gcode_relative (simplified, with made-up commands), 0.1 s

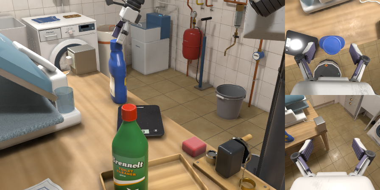R 605 -228 449, 80 38 -45, 44 -90 2, 96. L 618 346 272, 39 28 -88, 57 -82 -1, 86. Camera 159 1383 589, 29 -85 -45, -95 -32 0

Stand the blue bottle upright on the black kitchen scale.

T1 G91 G1 X0.3 Y0.3 Z-0.1
T2 G91 G1 X2.3 Y2.4 Z-7.1
